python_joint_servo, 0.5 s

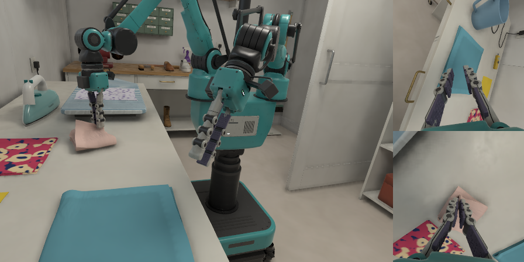R joints 62 32 136 4 91 -12, 288 -624 851, 5 5 -100, 76 65 7, 4. L joints -38 67 98 10 51 74, 730 -410 939, 41 -49 -77, 50 -58 64, 26. Torso joints 99. Camera 1128 -553 1136, -89 29 -35, 28 96 8
right.servo_j([1.083, 0.564, 2.378, 0.071, 1.584, -0.217])
right.gripper.move(0.004)
left.servo_j([-0.660, 1.168, 1.715, 0.178, 0.887, 1.300])
left.gripper.move(0.026)
torso.move(0.099)

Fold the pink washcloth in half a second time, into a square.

right.servo_j([1.100, 0.515, 2.424, 0.125, 1.554, 0.119])
right.gripper.move(0.006)
left.servo_j([-0.660, 1.169, 1.714, 0.178, 0.888, 1.300])
